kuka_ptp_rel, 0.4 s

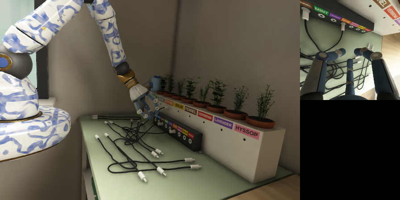R joints 8 33 27 120 88 -45 18, 565 -6 127, 49 -42 -76, -36 -90 26, 26, tips 0 -21 146, 18 10 146, -19 11 146. Torso joints 509. Base. Camera 214 -677 321, 44 88 -17, 90 -43 8

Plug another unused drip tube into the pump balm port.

PTP_REL {A1 5.29, A2 6.33, A3 -2.82, A4 -4.66, A5 12.12, A6 -0.26, A7 3.79}
